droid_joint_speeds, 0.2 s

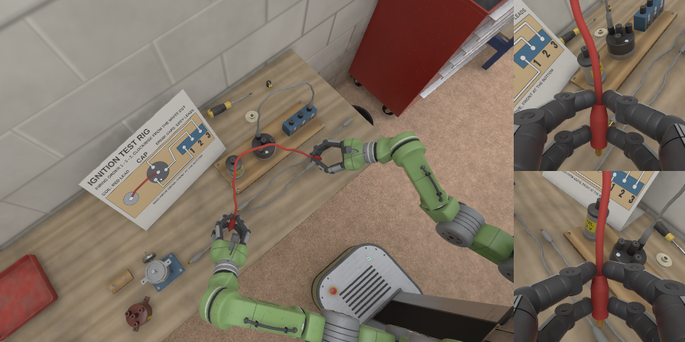R joints -10 -22 81 68 55 -93 76, 594 7 213, 61 56 -57, 76 -61 22, 3, tips 18 -9 146, 18 10 146, -18 13 146, -18 -13 146. L joints 37 -4 87 36 94 -120 55, 593 333 231, 62 -52 -59, -75 -61 -25, 3, tips 19 9 147, 18 -10 146, -18 -13 146, -18 13 146. Torso joints 645. Base. Camera 436 348 1099, 26 -18 -95, -62 -78 -2

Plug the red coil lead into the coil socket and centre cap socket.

[-0.13, 0.01, -0.25, 0.19, -0.39, 0.87, 0.05, 1.00, 0.000, 0.000, 0.000, 0.000, 0.000, 0.000, 0.000, 0.000, 0.000, 0.000, 0.000, 0.000, -0.18, -0.43, 0.06, 0.40, -0.14, 0.81, 0.07, 1.00, 0.000, 0.000, 0.000, 0.000, 0.000, 0.000, 0.000, 0.000, 0.000, 0.000, 0.000, 0.000, 0.000, 0.000, 0.000, 0.00]
